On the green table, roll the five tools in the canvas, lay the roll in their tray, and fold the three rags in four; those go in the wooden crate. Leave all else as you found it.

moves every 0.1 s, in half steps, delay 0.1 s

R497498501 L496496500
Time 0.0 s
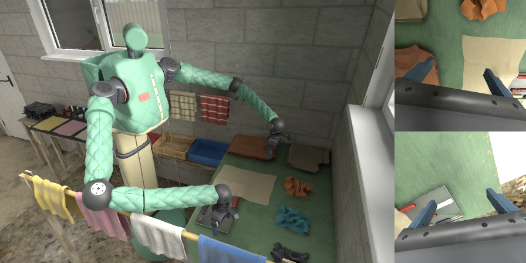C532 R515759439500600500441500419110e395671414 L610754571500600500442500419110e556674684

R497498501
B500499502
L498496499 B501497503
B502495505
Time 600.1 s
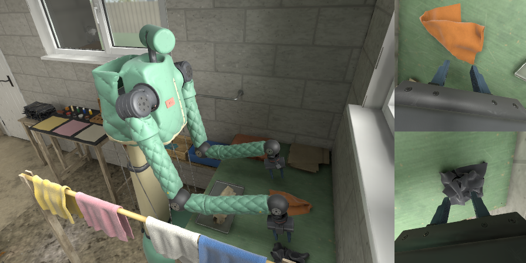C532 R586768425520597489591478466046e461749475 L604761521523597492404524516046e492754590

R512500527501494503500 L498516510497466507500e512498498
R514502528499494502500 L497518512498466506500e510498498
R513502530499494502500 L497516512498466506500e510498498
R512500529501494503500 L495516511497468507500e514498504
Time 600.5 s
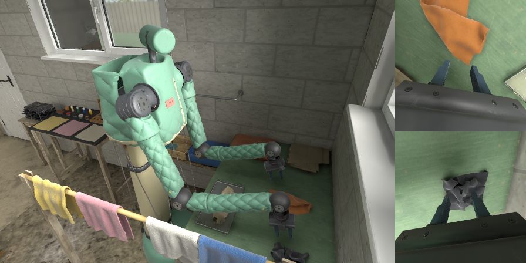C532 R589769431518598490593480470046e464748477 L604766523520598496402519489046e491754588

R512500527501496503500 L496516509495468507500e512496498
R512500527501496503500 L496516509496468505500e510496498
R513500530501494503500 L496516509498468506500e514498502
R512500529501494503500 L495516511497466507500e511496494
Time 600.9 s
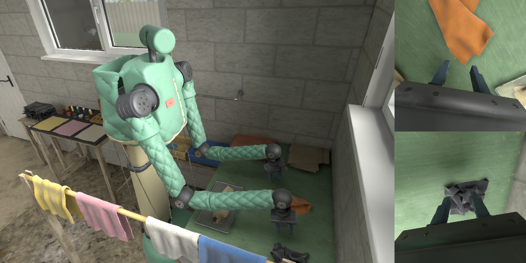C532 R592770436517598491594481472046e466748478 L603770525516599497406515469046e491754589

R513500530501494503500 L496516509497466507500e502496481
R512500527501494503500 L496516509497466507500e506496487
R512502527501496503500 L496516509498468506500e513498501
R512502527501496503500 L496516509496468505500e510496498
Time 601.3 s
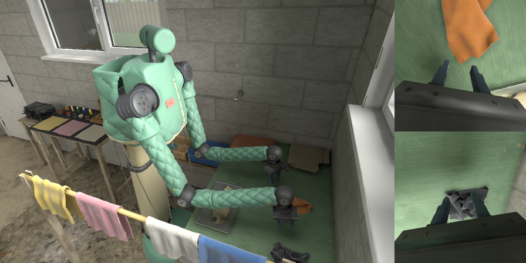C532 R595771442515599493596484477046e469747480 L603774527511599499417509444046e491754588

R512500529501494503500 L496516509495468507500e510496498
R512500529499494502500 L496516509497468507500e514498502
R514500528499494502500 L496516509498468506500e514498497
R514502528501496503500 L496516509498466506500e512498498
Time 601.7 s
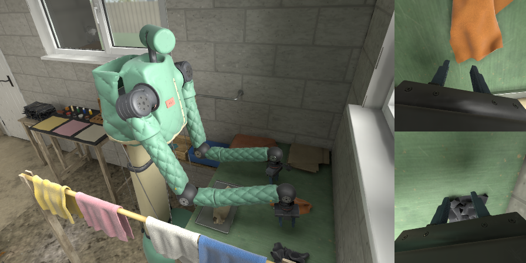C532 R598772448513599494597486481046e471746482 L602778528507600499432504427046e491754589

R512500527501496503500 L496516509495466507500e514496504
R510502526501494503500 L496514509495468507500e509496495
R512500527501494503500 L496516509497468507500e503494482
R512500527501494503500 L495516507498468506500e507496488
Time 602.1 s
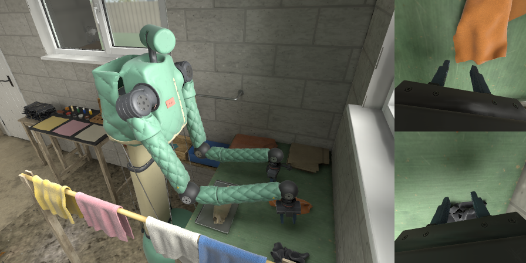C532 R601772452512599495598488484046e474745483 L602781529503600498449500414046e491754589

R512500527501494503500 L495516507498466506500e513498501
R509502524 L497514507498470506500e510498498
R505498518500498500500 L498508506498480504500
hold
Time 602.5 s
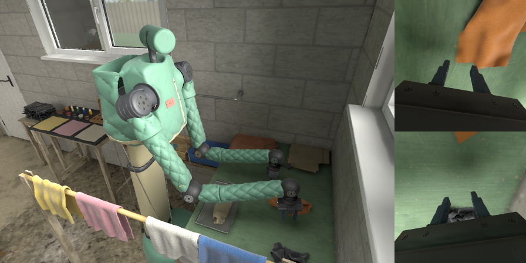C532 R604773458510599496599490487046e477744485 L601786531499600496473496404046e490754588

R499496502
hold
hold
hold
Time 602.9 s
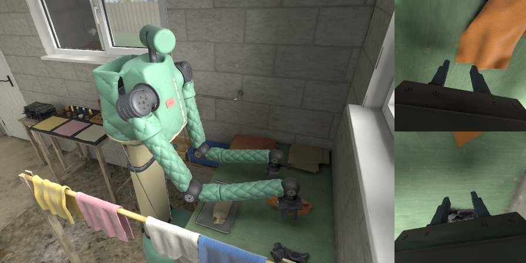C532 R604773458510599496599489488046e477744485 L601786531499600496474496404046e490754588

R498498499 L500498500
hold
hold
hold
R513514532501494503500 L500500500498502499500
